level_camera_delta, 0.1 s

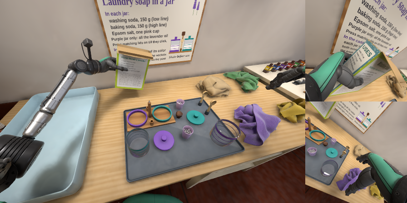R 408 215 234, -1 100 0, -21 0 98, 96, tips 15 -12 123, 21 106 124, 4 106 125, -13 107 122, -28 104 102. L -156 272 557, 88 42 23, 26 -1 -97, 49, tips 15 -14 124, 20 -77 125, 3 -77 125, -13 -77 121, -28 -77 109. Base. Head 3 37. Camera 498, 0 70 72, 100 1 0

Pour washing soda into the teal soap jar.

R500500499t500500500 L500487499500500500485t505469493i501516497m501509498r500502500l500501500 B500500500
